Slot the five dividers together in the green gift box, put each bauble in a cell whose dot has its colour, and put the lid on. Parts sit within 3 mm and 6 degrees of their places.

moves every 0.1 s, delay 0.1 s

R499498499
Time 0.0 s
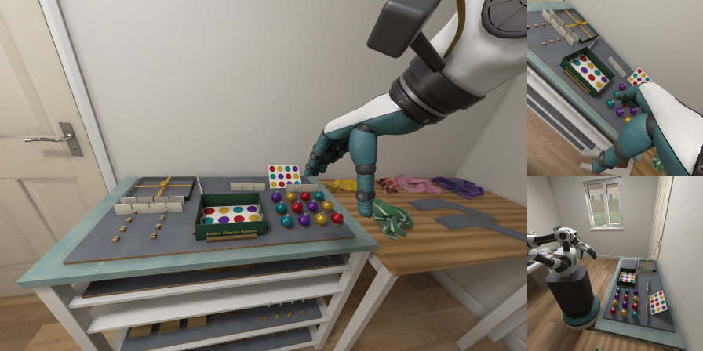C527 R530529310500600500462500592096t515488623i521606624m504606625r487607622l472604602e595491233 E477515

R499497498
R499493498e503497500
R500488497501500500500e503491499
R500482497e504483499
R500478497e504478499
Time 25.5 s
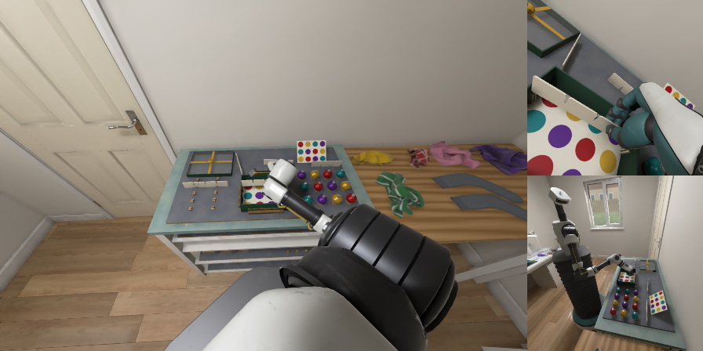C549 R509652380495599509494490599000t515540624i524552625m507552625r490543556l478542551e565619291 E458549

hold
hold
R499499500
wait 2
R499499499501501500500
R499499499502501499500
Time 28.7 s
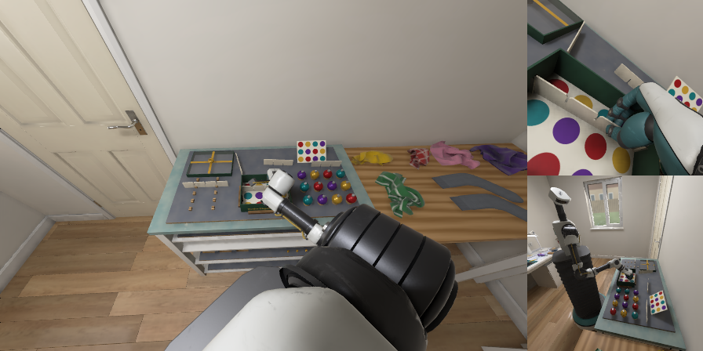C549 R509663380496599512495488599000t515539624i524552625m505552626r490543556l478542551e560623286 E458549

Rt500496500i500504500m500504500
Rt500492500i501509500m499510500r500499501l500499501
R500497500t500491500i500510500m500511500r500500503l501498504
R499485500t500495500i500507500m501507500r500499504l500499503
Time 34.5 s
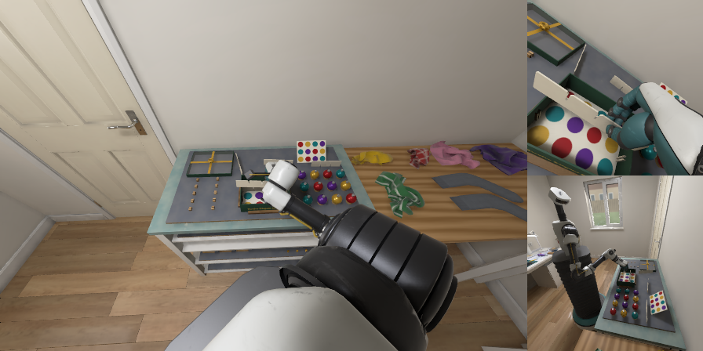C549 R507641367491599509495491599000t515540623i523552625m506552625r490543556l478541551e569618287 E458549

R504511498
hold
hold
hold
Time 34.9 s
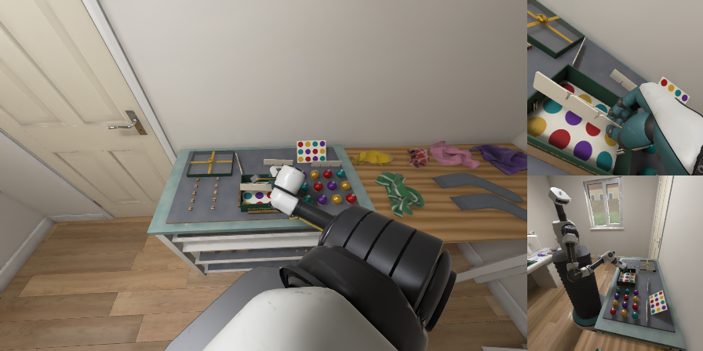C549 R509645366490599508495491599000t515540623i523552625m506552625r490543556l478541551e577613287 E458549

hold
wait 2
R498499501
hold
hold
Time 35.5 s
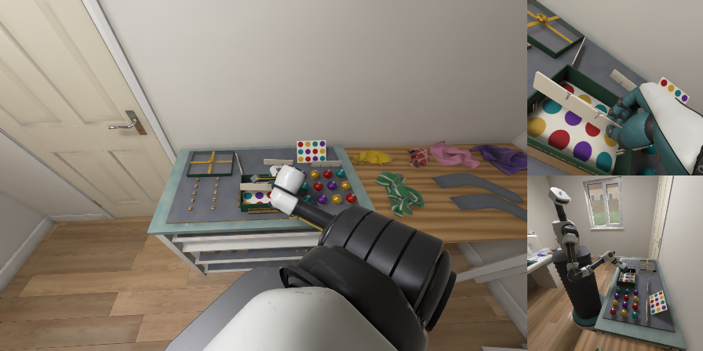C549 R509645367491599508495491599000t515540623i523552625m506552625r490543556l478541551e576613287 E458549

hold
R498503499503499501500t501515494
R499507498505498502500t501517494i498492497m499492496
R499509498
R499507499
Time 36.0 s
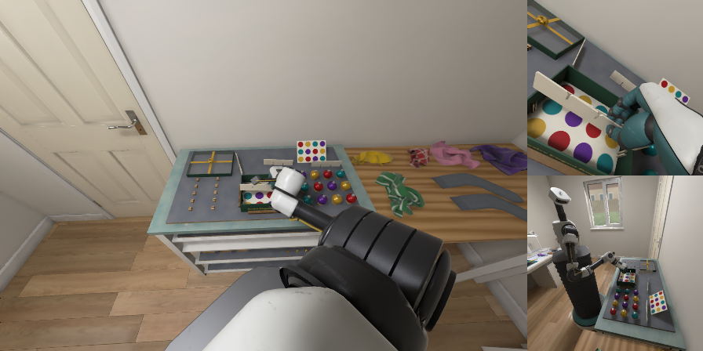C549 R509646367489599511494488599000t515540623i523552625m506552625r490543556l478541551e577614285 E458549

R499506500t501517493
R500505500
R500504500500500499500
R499502499500500497500
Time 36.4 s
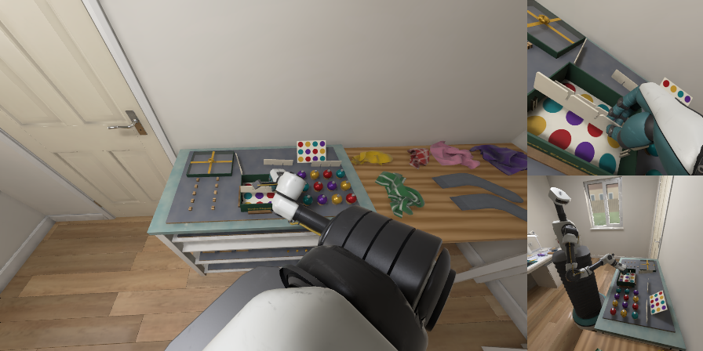C549 R510649367489599512493487599000t514540624i523553625m505552625r490543556l478541551e576615283 E458549

R498502499500500496500
R497503499500500495500
R497504500501500495500
R497504500500500495500
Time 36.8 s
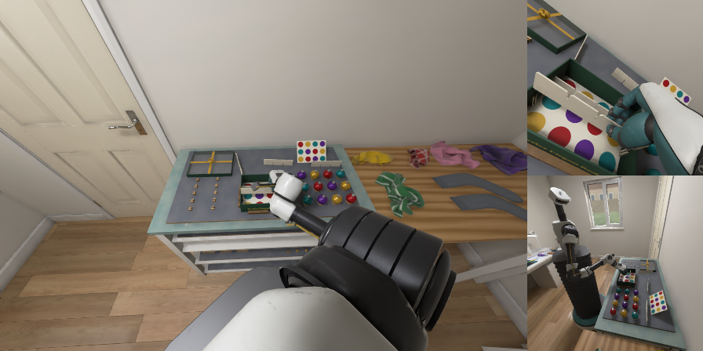C549 R510651367493599512493487599000t514540624i523553625m505552625r490543556l478541551e572618281 E458549

R498503500500500497500
R498502500
hold
hold
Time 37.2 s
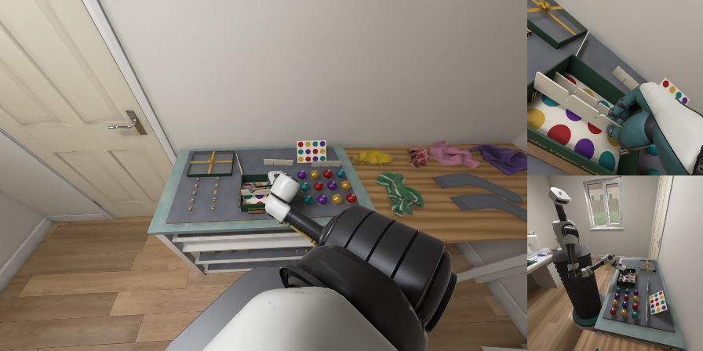C549 R509652367497599512492487599000t514540624i523553625m505552625r490543556l478541551e568621279 E458549

hold
hold
R499500499
R499501499501500501500
R499503499
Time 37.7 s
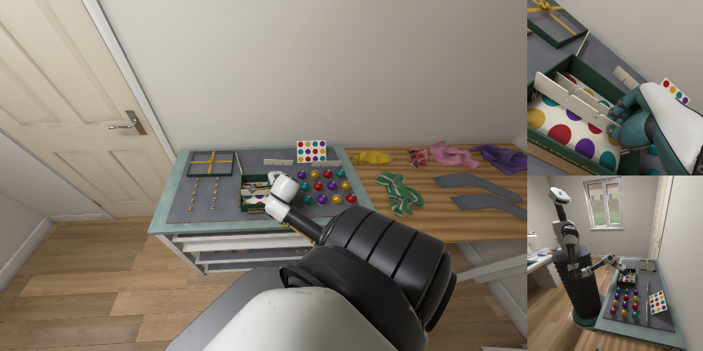C549 R509653367497599513492487599000t514540624i523553625m505552625r490543556l478541551e568621279 E458549

R499504499
R499505500
R499505500
R499505500
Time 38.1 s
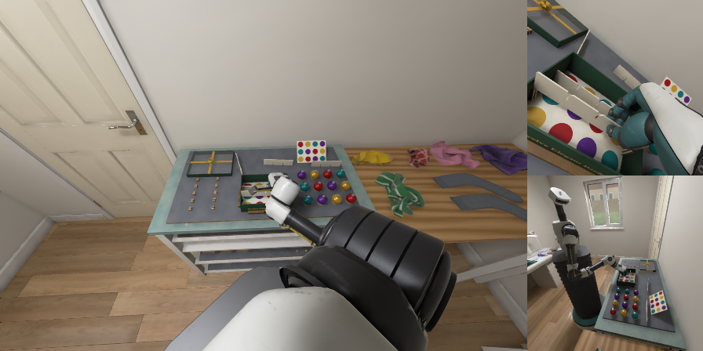C549 R509655367496599513492486599000t514540624i523553625m505552625r490543556l478541551e568621278 E458549

R499505499
R499505499
R499505499
R498505500
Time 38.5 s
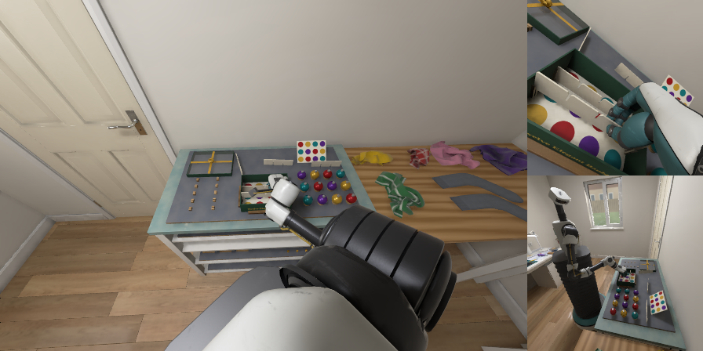C549 R509657367496599513492487599000t514540624i523553625m505552625r490543556l478541551e567622277 E458549

R498505500
R499505500
R499505500t500516493i498491496
R499505500
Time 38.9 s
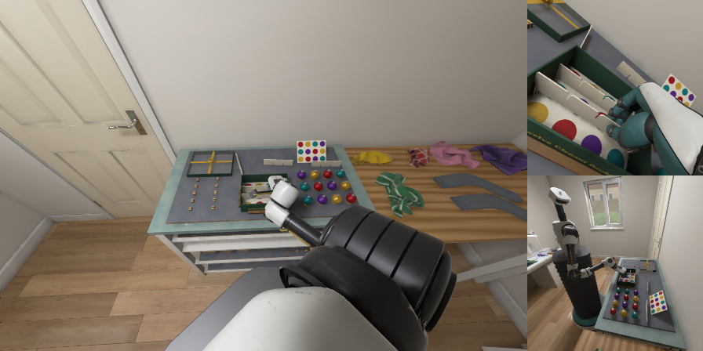C549 R509659367496599513492486599000t514540624i523553625m505552625r490543556l478541551e566622276 E458549

R499505500
R499505499
R499505499
R499505499
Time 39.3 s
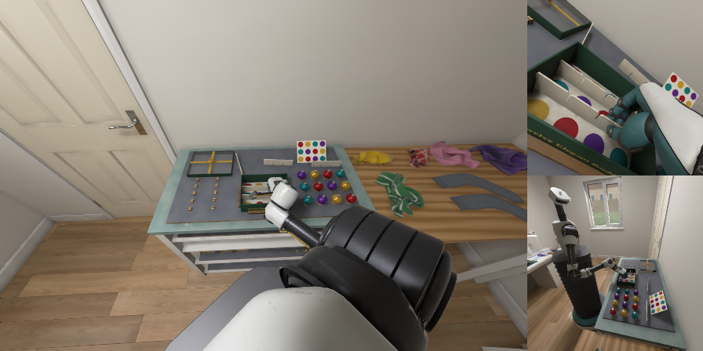C549 R509662367496599513492486599000t514540623i523552625m505552625r490543556l478541551e565623275 E458549

R499505500
hold
R499501500
hold
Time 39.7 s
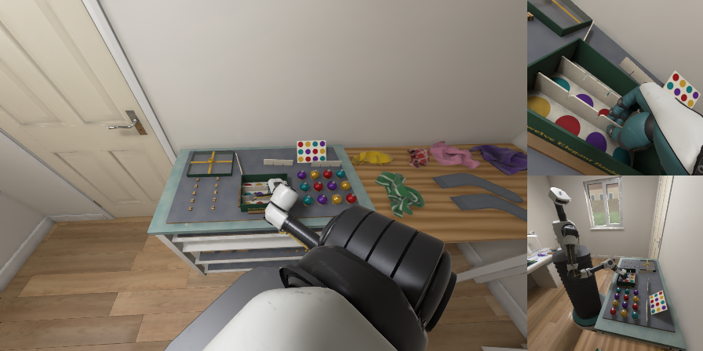C549 R509664367496599513492486599000t514540623i523552625m505552625r490543556l478541551e564623274 E458549

hold
R499500499t500508497i499496498m500496498
R499501499t499500500i500499500m500499500
Rt500498500i500502500m500502500
R499501500t500496500i500504500m500504500
Rt501492500i501510500m500510500r500499502l500499501
R498498500t501491500i500509500m500510500r500496504l500498505
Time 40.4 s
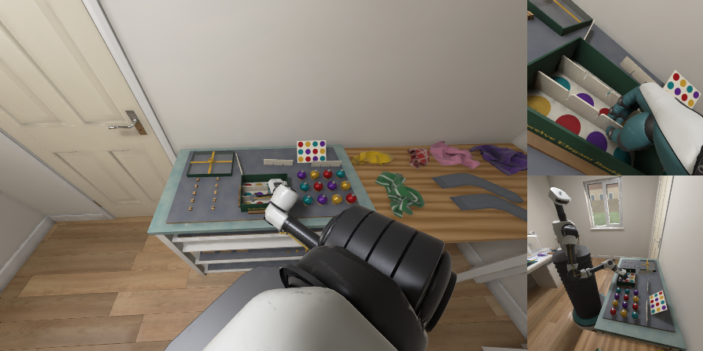C549 R509664367496599513492487599004t514537624i523556625m505555625r490543556l478541551e564623274 E458549

R498491500t501495500i500506500m501507500r500499505
R499482500t501498501i500502500r500499503
R499470500r500501504l501500502
R499464499l501500502
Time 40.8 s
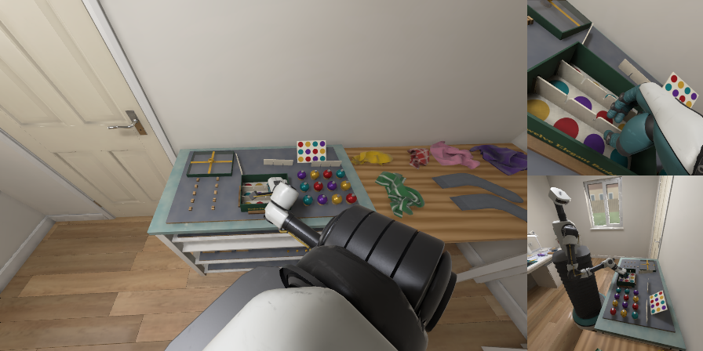C549 R509660367496599513492486599019t515530624i523563625m506564625r490541561l478539556e565623275 E458549

R499466499r500501503
R499475500r500500502l500500502
R499486500l500500502
Rr500499501
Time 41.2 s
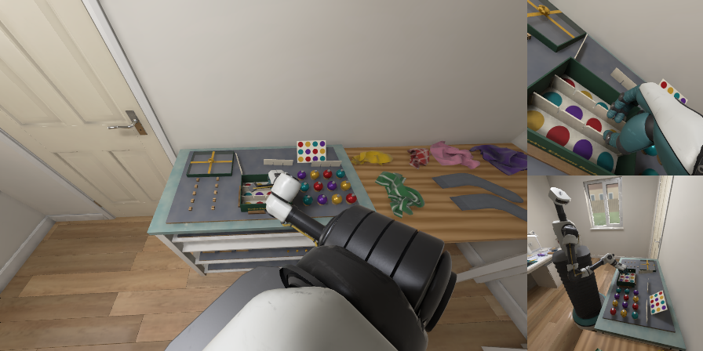C549 R509649367496599513492486599019t515530625i524563625m506564625r490542564l478539558e570620280 E458549

Rr500499501
Rr500499501
Rr500499501
B502498505
B507492519
B515484537
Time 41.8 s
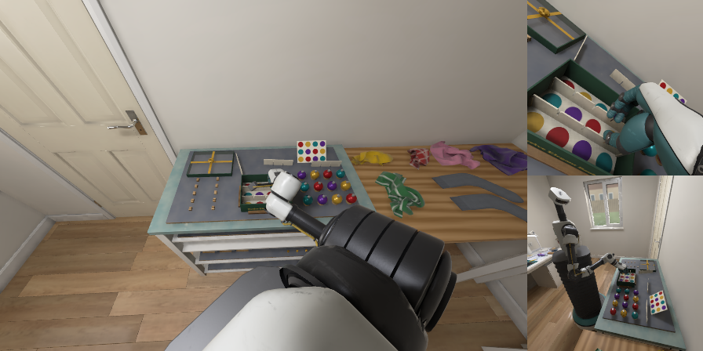C549 R509649367496599513492486599019t515530625i524563625m506564625r490540566l478539559e570619281 E458549

B521478551
B522476555
B518479546
B512487530
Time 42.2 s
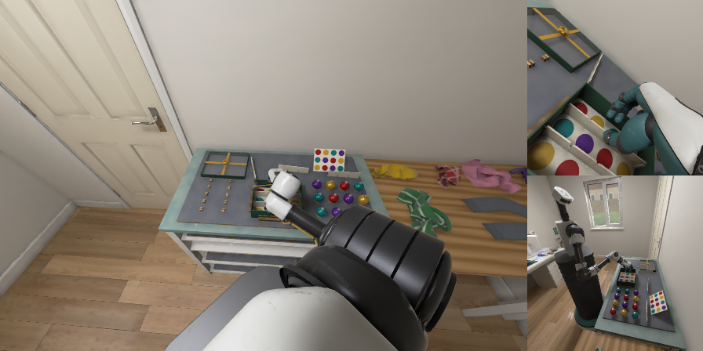C549 R509649368496599513492487599019t515530625i524563625m506564625r490540566l478539559e570619281 E458549

hold
hold
hold
hold
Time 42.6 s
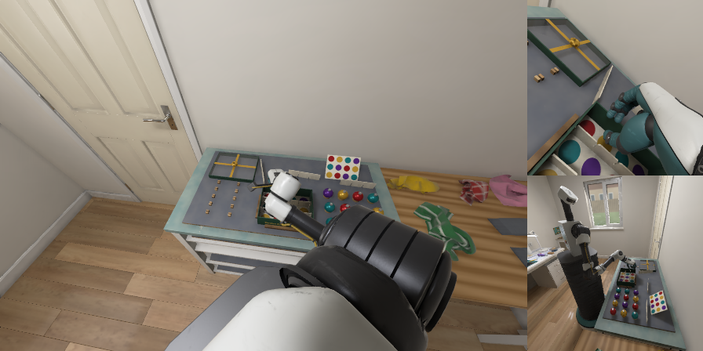C549 R509649365496599513492487599019t515530625i524563625m506564625r490540566l478539559e569620278 E458549

hold
hold
hold
hold
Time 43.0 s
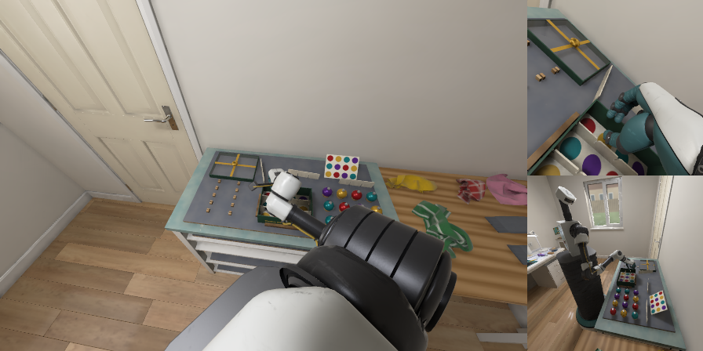C549 R509649367496599513492487599019t515530625i524563625m506564625r490540566l478539559e570619281 E458549

hold
hold
hold
R498500504500496499500
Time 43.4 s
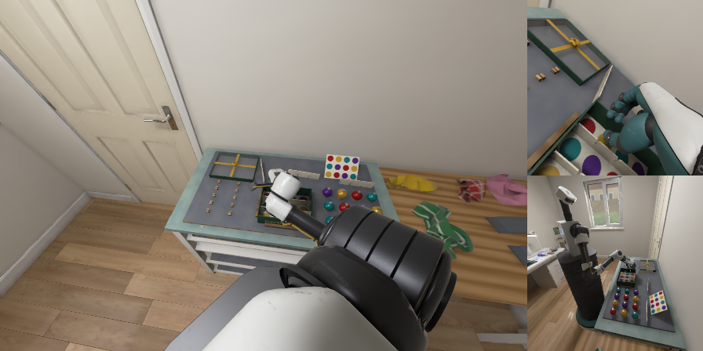C549 R509649367496599513492486599019t515530625i524563625m506564625r490540566l478539559e570619281 E458549

R497500508501491499500
R495500514501485498500
R495501516502482498500
R494500518502479498500
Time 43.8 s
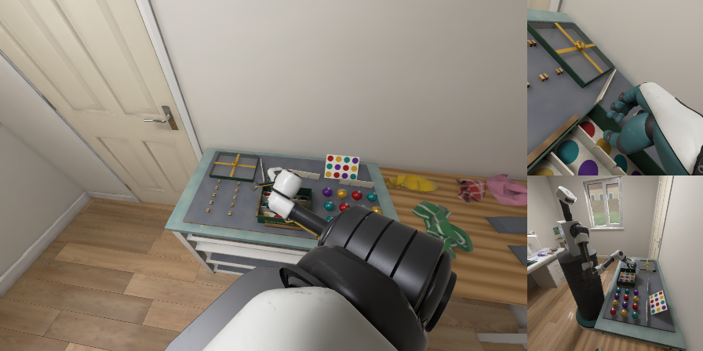C549 R509649369496599514482486597019t515530625i524563625m506564625r490540566l478539559e573616284 E458549

R494500518502479498500
R493500519502478498500
R493501518502479498500
R493500518502479498500
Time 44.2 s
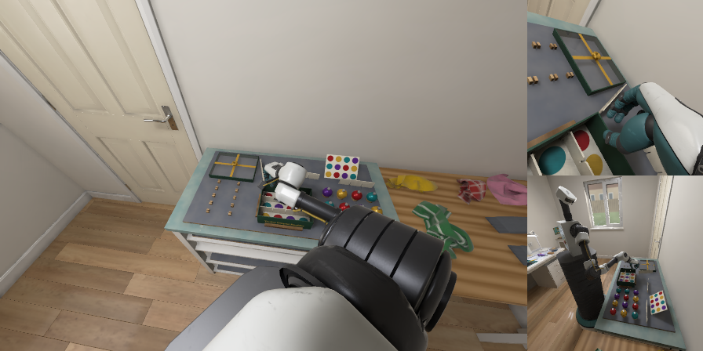C549 R507650376495599515456485588019t515530625i524563625m506564625r490540566l478539559e579609293 E458549

R494500518502479498500
R494500519502479497500
R494501519502479497500
R494500518502479498500
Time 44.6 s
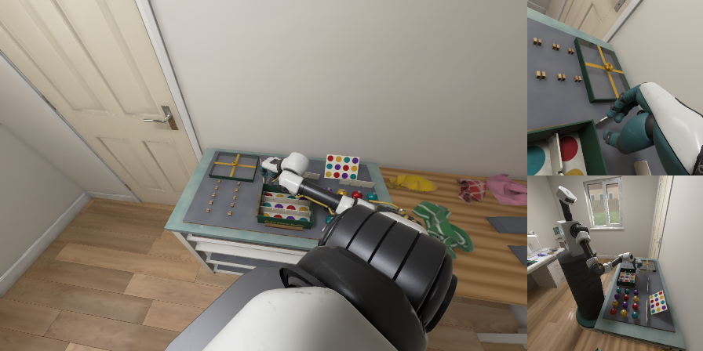C549 R505650383494599516433485572019t515530625i524563625m506564625r490540566l478539559e579604301 E458549

R494501518502479498500
R495500518502479497500
R494501518502479497500
R494500518502478498500
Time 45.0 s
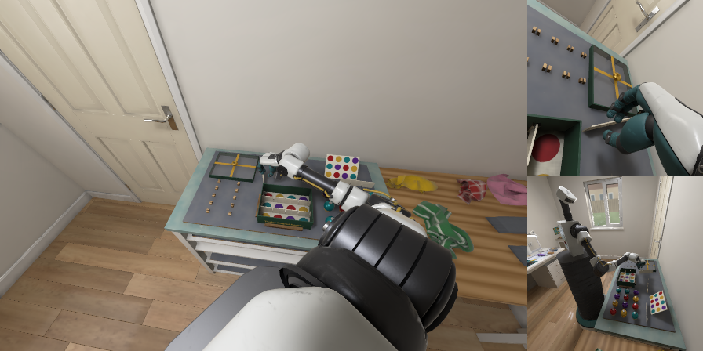C549 R503651391493598516415486551019t515530625i524563625m506564625r490540566l478539559e575603308 E458549

R494500518502479498500
R494500518502479498500
R494500518502479497500
R494500518502478497500
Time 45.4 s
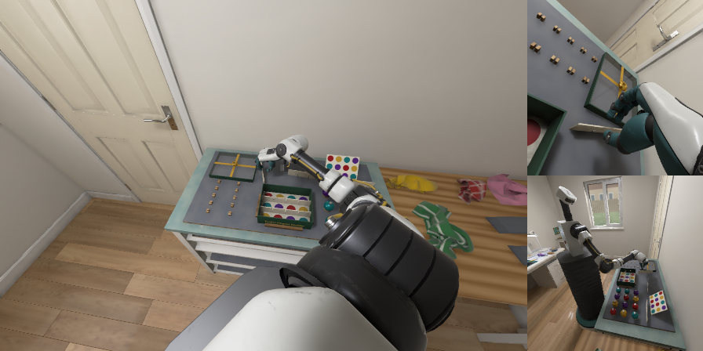C549 R501652398491598516404487525019t515530625i524563625m506564625r490540566l478539559e565603315 E458549

R494500517502478497500
R495500513502478498500
R496501510502480498500
R497507509502486498500
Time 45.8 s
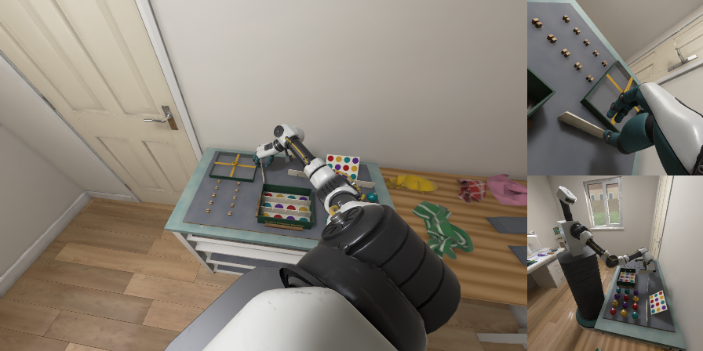C549 R499653405490598516401490497019t515530625i524563625m506564625r490540566l478539559e550602325 E458549

R497514508
R498512505501498499500
hold
hold
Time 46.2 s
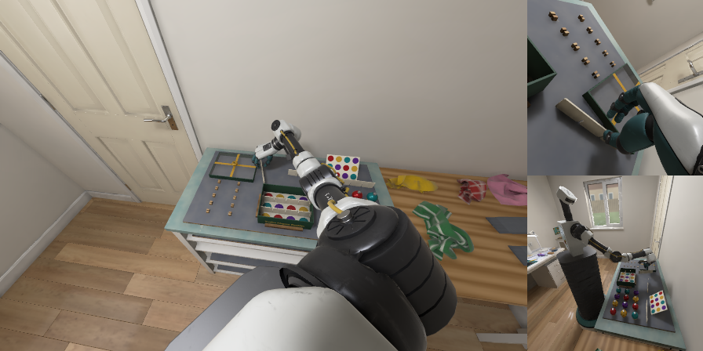C549 R498657408489598515402492484019t515530625i524563625m506564625r490540566l478539559e539599330 E458549

hold
R501498498
hold
R501498497
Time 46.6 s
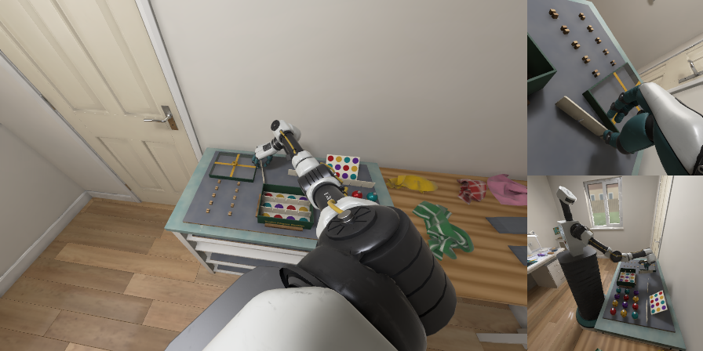C549 R498658408489598516402492484019t515530625i524563625m506564625r490540566l478539559e539598330 E458549

R501497496
hold
hold
hold
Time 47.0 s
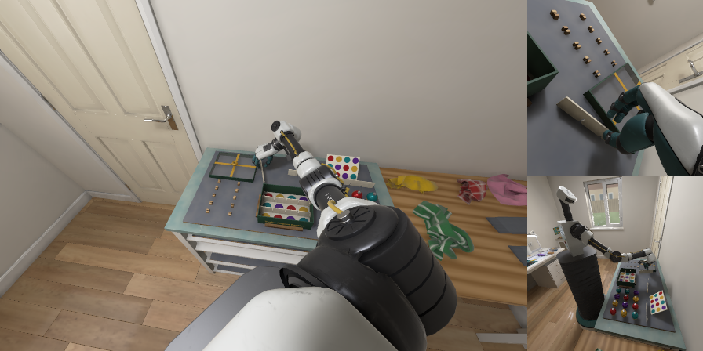C549 R498657408489598516402492484019t515530625i524563625m506564625r490540566l478539559e540599330 E458549

R500507496t500503500i500498500m500498500
R500515493499500500500t500506500i500496500m500496500
R500518493i500496500m500496500
R499514496t500505500i500496500m500495500
R499507498t500505500i500496500m500495500
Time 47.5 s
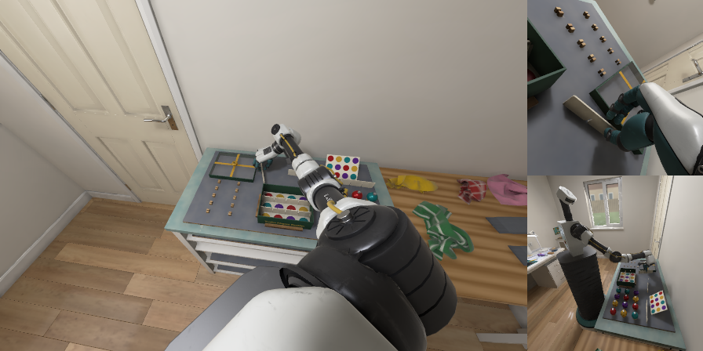C549 R498662406489598515402492484011t515535625i524560625m506560625r490540566l478539559e539600329 E458549

Rt500505500i500495500m500495500
Rt500505500i500495500m500495500
Rt500505500i500495500m500495500
Rt500503499i500499500m500499500
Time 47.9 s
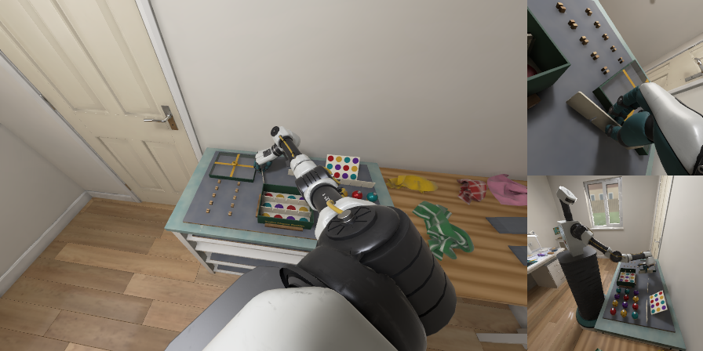C549 R498665406489598515402492484001t515539625i524555626m506555625r490540566l478539559e537599330 E458549

R500496498t500509496i499497498m500498498r500500499
R500488498t501515494i498495497m499496497r500500497l501500497
R500476498t502517493i498493497m499493496
R500460498r500500497
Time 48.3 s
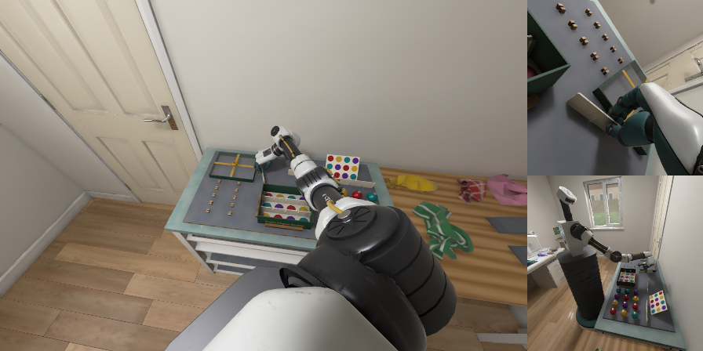C549 R498664406489598515402492484000t515541624i524554625m506555625r490540565l479539559e538600329 E458549

R500451498t502515494r500500497l501501498
R500454498l501501498
R500465498r500500497l500500498
R500481498r500500497l500500498
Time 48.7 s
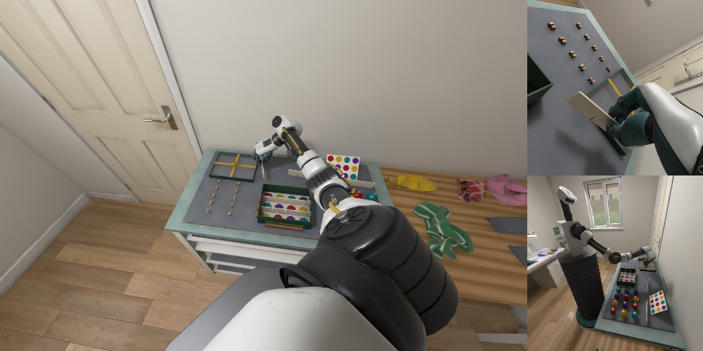C549 R498648406490598516402492484000t515542624i523555625m506554625r490540561l479540555e545599329 E458549

hold
Ri499492497r500501498l500501498
hold
hold
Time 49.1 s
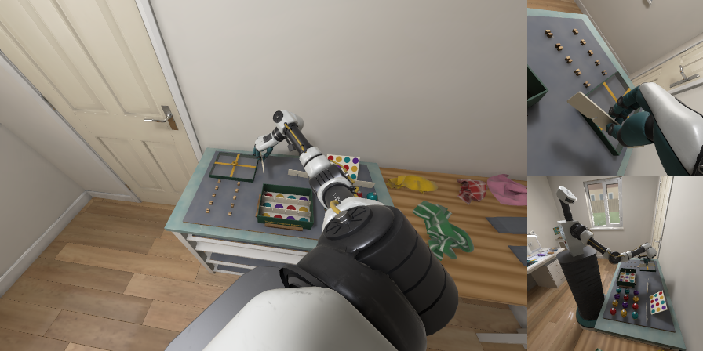C549 R498644406490598515402492484000t515542624i523554625m506554625r490540558l479540553e547598329 E458549

Rr499501499l500501499
R499497498
R499497499
Rr500501499
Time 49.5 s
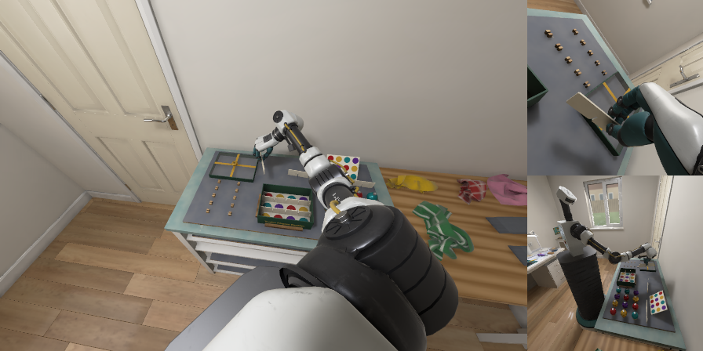C549 R498644406489598515402492484000t515542624i524554625m506554625r490541557l478542551e547598329 E458549

hold
hold
B499500496
B494501484
B488503466
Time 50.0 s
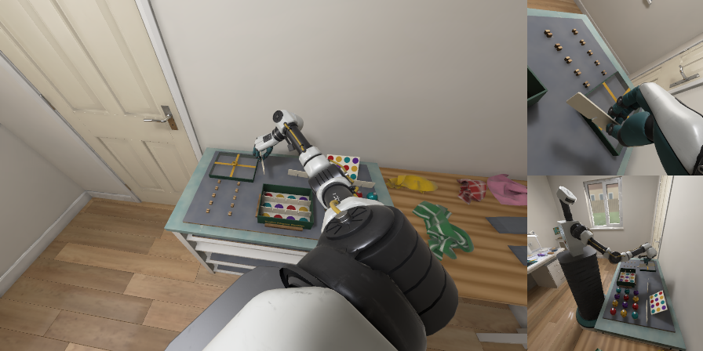C549 R498644406490598515402492484000t515542624i524554625m506554625r490542556l478542551e547598329 E458549

B482505449
B478506437
B475507431
B475507431
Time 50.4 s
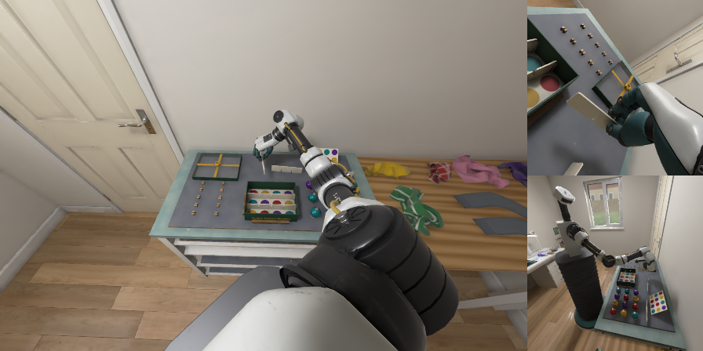C549 R499644406490598515402492484000t515542624i524554625m506554625r490542556l478542551e551598325 E458549

B477507436
B482505446
B487504462
B493502480
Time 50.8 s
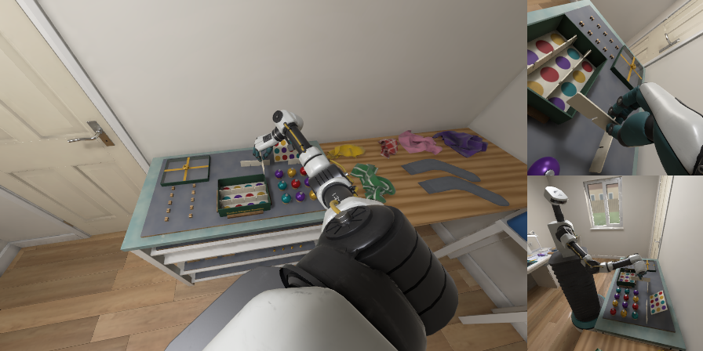C549 R498643407489598515402492484000t515542624i524554625m506554625r490542556l478542551e546598330 E458549

hold
hold
hold
hold
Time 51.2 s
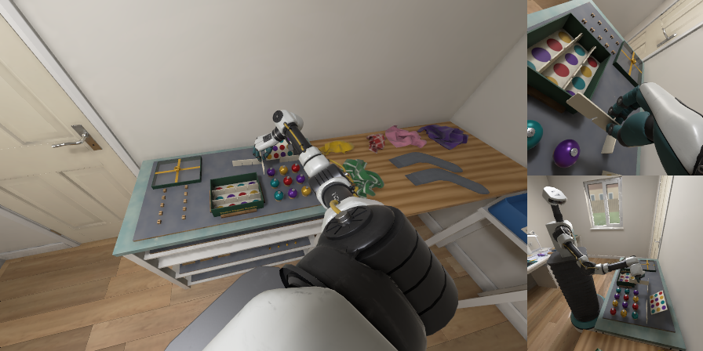C549 R498643407489598515402492484000t515542624i524554625m506554625r490542556l478542551e546598330 E458549

hold
hold
hold
hold
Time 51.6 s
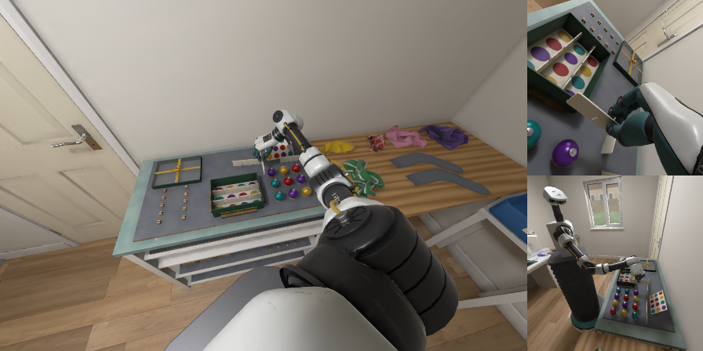C549 R498643406489598515402492484000t515542624i524554625m506554625r490542556l478542551e547598329 E458549

hold
R491498490
R480498481500499500500
R467498468500498500500
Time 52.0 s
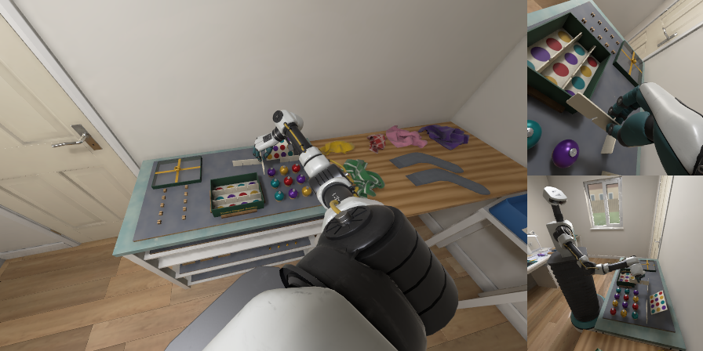C549 R497643406489598515402492484000t515542624i524554625m506554625r490542556l478542551e547598329 E458549

R460497461500497500500
R455498457501497500500t502514495i498492497m500492496r500501499
R454498457501497500500
R453499457500497500500
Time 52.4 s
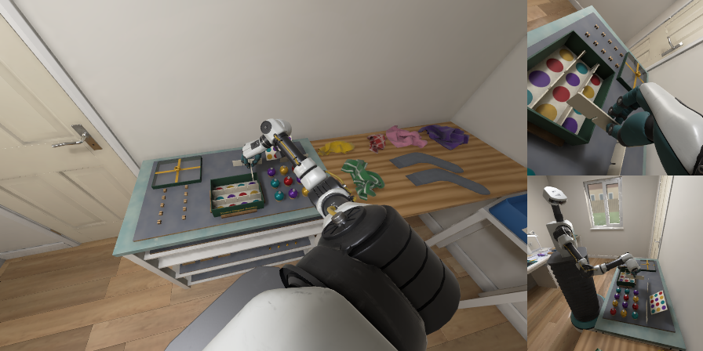C549 R483643393489598515402492481000t515542624i524554625m506554625r490542556l478542551e546606322 E458549

R454498457499497500500
R454498457500497501500
R456499459500497501500
R465504466500498500500
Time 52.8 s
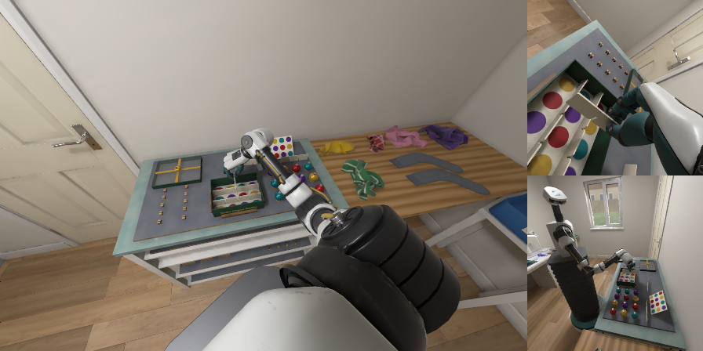C549 R466643377488598515403492477000t515541624i524554625m507554625r490543556l478542551e536615314 E458549

R476507477
R488506488
hold
hold
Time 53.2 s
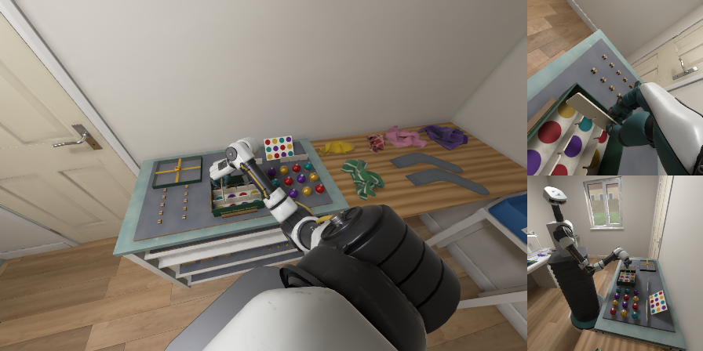C549 R456646368488598515403492476000t515541624i524554625m507554625r490543556l478542551e526621307 E458549

hold
hold
R501502499503501501500t502517494i497491497
R502506500505502502500t502517493i497491496m499492496
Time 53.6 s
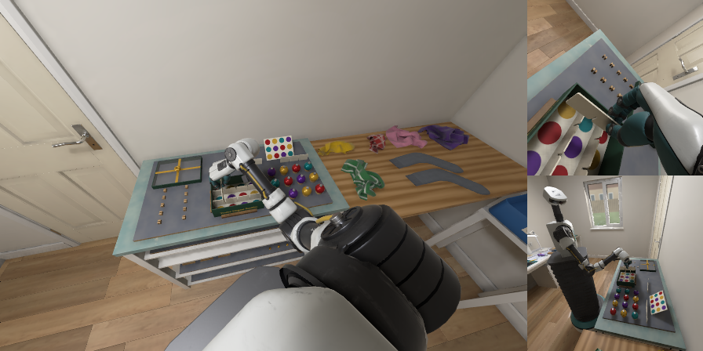C549 R455646368488598515403492476000t515541624i524554625m507554625r490543556l478542551e526621306 E458549

R503509499504502502500
R501507499
R501505498501501501500
R500504497
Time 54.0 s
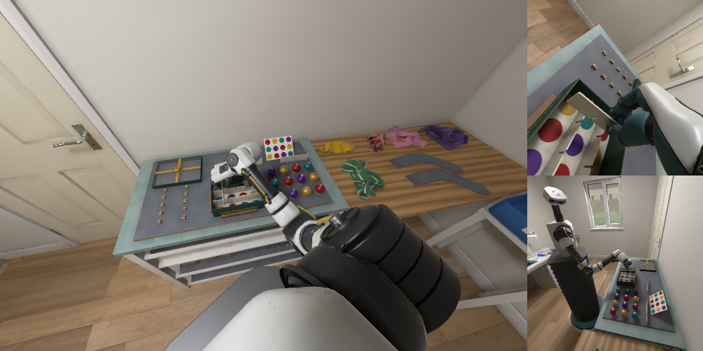C549 R456649368486597519403491477000t515542624i523554625m507554625r490543556l478542551e528622304 E458549

R500504497498500499500
R499504499495500499500
R499502500495500499500
hold
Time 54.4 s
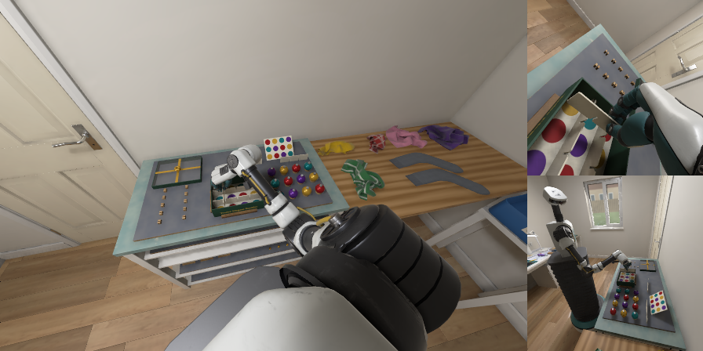C549 R456651368487598517403491478000t515542624i523554625m507554625r490543556l478542551e528622304 E458549

hold
hold
R500503499501499500500
R500507499
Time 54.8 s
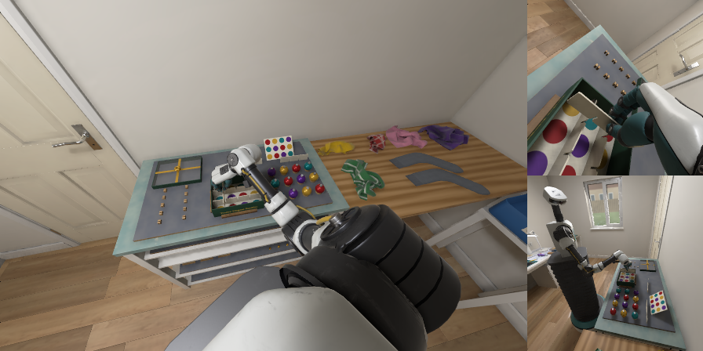C549 R456651368487598514403490478000t515541624i523554625m507554625r490543556l478542551e528622304 E458549

R500510499501499499500
R499508499
R499510499
R499513499
